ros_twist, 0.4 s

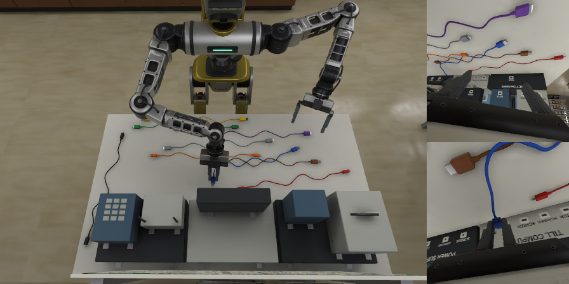R 537 -31 870, 58 -4 -82, 8 100 0, 17. L 337 355 963, 63 -24 -74, 41 91 6, 110. Base. Camera 861 -16 1864, -44 -2 -90, -2 100 -1

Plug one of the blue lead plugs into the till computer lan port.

right_twist: {linear: {x: 0.102, y: 0.015, z: -0.070}, angular: {x: -0.01, y: 0.00, z: 0.19}}
right_gripper: {position: 0.000}
left_twist: {linear: {x: 0.000, y: 0.000, z: 0.000}, angular: {x: 0.00, y: 0.00, z: 0.00}}
left_gripper: {position: 0.110}
cmd_vel: {linear: {x: 0.000, y: 0.000}, angular: {z: 0.000}}
